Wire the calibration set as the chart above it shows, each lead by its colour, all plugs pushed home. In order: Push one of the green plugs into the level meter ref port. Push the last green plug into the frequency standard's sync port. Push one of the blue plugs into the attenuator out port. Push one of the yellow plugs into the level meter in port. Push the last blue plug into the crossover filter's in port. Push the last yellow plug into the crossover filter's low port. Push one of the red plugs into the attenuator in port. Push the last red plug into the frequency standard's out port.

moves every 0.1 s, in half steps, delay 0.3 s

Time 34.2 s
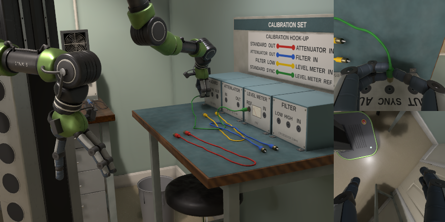C514 R449585451520597490587478457126t500425646i512574647m488574647e377510486 L535594675504600501475500597006t500514626i512491629m488490630e483514596

L525496508
L525498508500502500500
L528498508
L530496510
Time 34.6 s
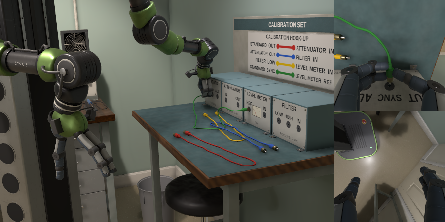C514 R449585451520597490587478457126t500425646i512574647m488574647e377510486 L539593677504600501476500597006t500514626i512491629m488490630e485513598

L534496511
L531494511
L524496510
L508496503
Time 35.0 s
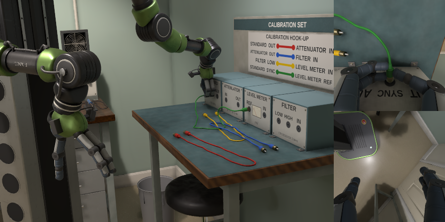C514 R448585450520597490587477457126t500425646i512574647m488574647e377510486 L542593678503600501476500597006t500514626i512491629m488490630e488511600

L497496500
L496496499
hold
hold
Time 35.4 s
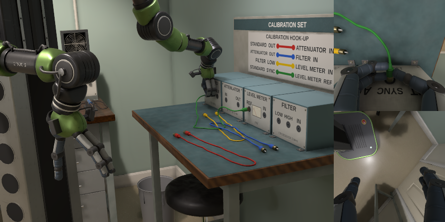C514 R448585451520597490587477457126t500425646i512574647m488574647e377510486 L542594678504600501477500597006t500514626i512491629m488490630e488511600

hold
hold
hold
Lt500492496i500506497m500507496
